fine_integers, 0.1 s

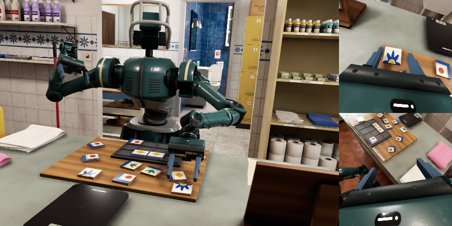R 302 -255 251, 57 54 -62, 80 -52 29, 110. L 684 319 53, 83 4 -56, 5 -100 0, 66. Base. Camera 1425 441 413, -95 -22 -23, -23 97 5
30217,-25466,25079,-22699,-14501,-12796,11000,68358,31857,5287,-27514,-639,-14644,6589,0,0,0

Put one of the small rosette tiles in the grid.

30194,-25460,25085,-22693,-14503,-12798,11000,68731,32173,5297,-27368,-886,-14681,6589,0,-1,0
